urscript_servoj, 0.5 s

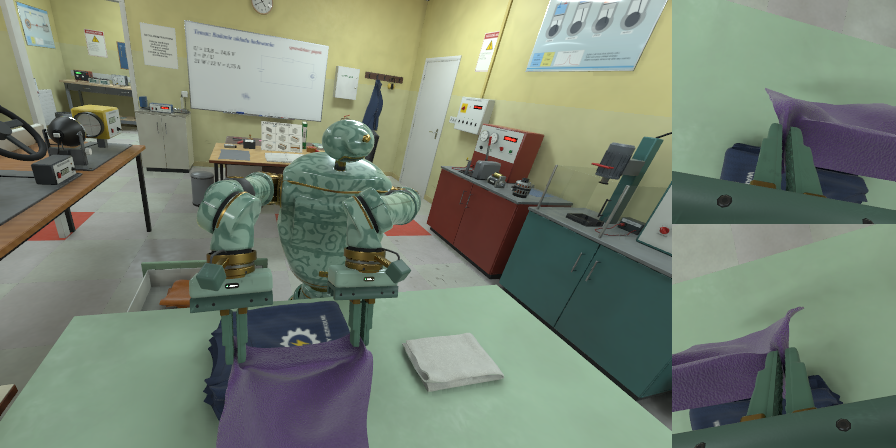R joints 116 10 -86 28 -119 97 -22, 753 -177 1083, 39 12 -91, 21 -98 -4, 5. L joints 120 -14 -100 19 -117 103 13, 704 17 1080, 36 5 -93, 22 -98 4, 6. Torso joints 240. Base. Camera 1082 -90 1459, -91 10 -41, 5 99 13
servoj([2.0330, 0.1663, -1.4999, 0.4845, -2.0803, 1.6975, -0.3901]) # right
rq_move(243) # right
servoj([2.1000, -0.2475, -1.7434, 0.3237, -2.0400, 1.7998, 0.2284]) # left
rq_move(241) # left
set_torso([0.240])
set_base([0.000, 0.000, 0.0000])

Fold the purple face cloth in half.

servoj([2.0859, 0.1976, -1.5139, 0.5406, -2.0809, 1.7579, -0.3867]) # right
rq_move(239) # right
servoj([2.1543, -0.2623, -1.7515, 0.3049, -2.0341, 1.8649, 0.1885]) # left
rq_move(238) # left
set_base([0.000, 0.000, -0.0001])
